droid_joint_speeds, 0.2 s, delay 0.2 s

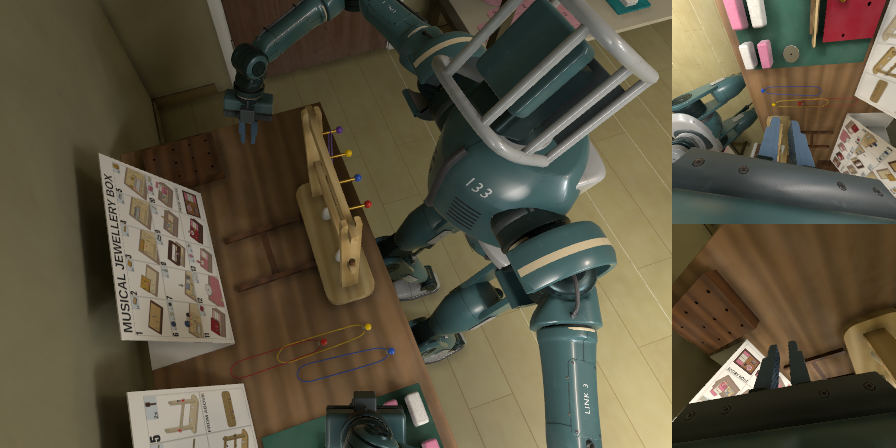R joints 89 78 -96 104 93 -66 -48, 459 -379 146, 24 19 -95, -93 32 -17, 14. L joints 83 69 -65 101 112 -104 -70, 405 308 281, -12 -34 -93, 95 -31 -1, 13. Torso joints 366. Base. Camera 455 363 1097, -12 -42 -90, -95 31 -2

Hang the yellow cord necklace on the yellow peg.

[0.00, 0.00, 0.00, 0.00, 0.00, 0.00, 0.00, 0.87, -0.11, -0.55, -0.23, -0.11, -0.55, 0.24, 0.54, 0.88, 0.000, 0.000, 0.000, 0.00]
